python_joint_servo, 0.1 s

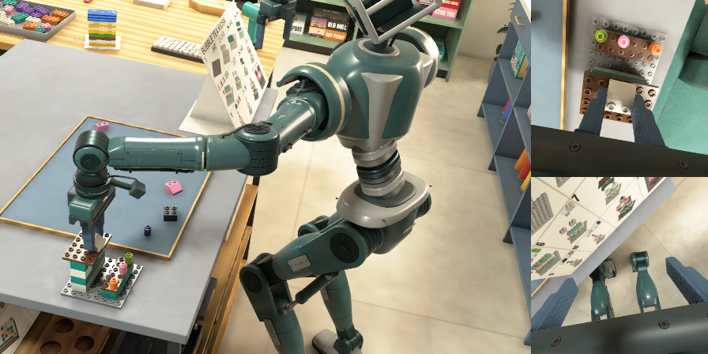R joints 115 26 -91 98 -66 96 -106, 411 -67 249, 0 0 -100, 0 -100 0, 110. L joints 70 114 -78 65 -79 87 -17, 141 756 113, 2 0 -100, -51 86 -1, 30. Torso joints 316. Base. Camera -687 1328 979, 49 -66 -57, -74 -66 13
right.servo_j([2.015, 0.455, -1.590, 1.718, -1.148, 1.684, -1.857])
right.gripper.move(0.110)
left.servo_j([1.223, 1.986, -1.365, 1.141, -1.386, 1.514, -0.304])
left.gripper.move(0.030)
torso.move(0.316)
base.move(0.000, 0.000, 0.000)

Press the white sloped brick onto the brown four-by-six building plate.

right.servo_j([2.016, 0.454, -1.590, 1.718, -1.148, 1.684, -1.857])
left.servo_j([1.222, 1.982, -1.373, 1.137, -1.385, 1.509, -0.305])
left.gripper.move(0.019)
